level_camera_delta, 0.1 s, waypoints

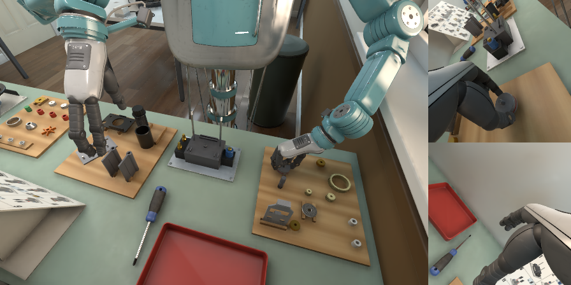R -185 262 280, 0 100 0, -5 0 -100, 96, tips 15 -12 123, 21 106 124, 4 106 125. L 217 525 380, 0 100 0, 100 0 7, 22, tips 15 -22 124, 15 -72 125, 6 -44 67. Base. Camera 567, 0 74 67, 100 -1 0

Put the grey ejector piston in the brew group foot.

R500500500 L460412511500483500485t500495499i501505499m500500500 B500500500
